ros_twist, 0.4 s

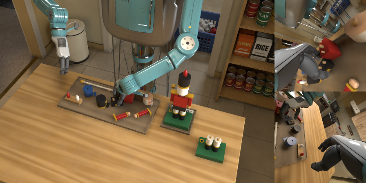R 461 -204 1081, 17 -19 -97, 74 67 0, 55, tips 15 12 124, 21 81 125, 4 82 125. L 420 42 933, 16 -27 -95, 86 52 0, 55, tips 15 -12 124, 21 -82 125, 4 -82 126. Base. Camera 1231 488 1972, -62 -27 -73, -39 92 -1

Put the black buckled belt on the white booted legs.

right_twist: {linear: {x: 0.000, y: 0.000, z: 0.000}, angular: {x: 0.00, y: 0.00, z: 0.00}}
right_gripper: {position: 0.055}
right_thumb: {thumb_x: 0.000, thumb_y: 0.000, thumb_z: 0.000}
right_index: {index_x: 0.000, index_y: 0.000, index_z: 0.000}
right_middle: {middle_x: 0.000, middle_y: 0.000, middle_z: 0.000}
left_twist: {linear: {x: 0.001, y: -0.004, z: -0.032}, angular: {x: 0.00, y: 0.00, z: 0.00}}
left_gripper: {position: 0.055}
left_thumb: {thumb_x: 0.000, thumb_y: 0.000, thumb_z: 0.000}
left_index: {index_x: 0.000, index_y: 0.000, index_z: 0.000}
left_middle: {middle_x: 0.000, middle_y: 0.000, middle_z: 0.000}
cmd_vel: {linear: {x: 0.000, y: 0.000}, angular: {z: 0.000}}
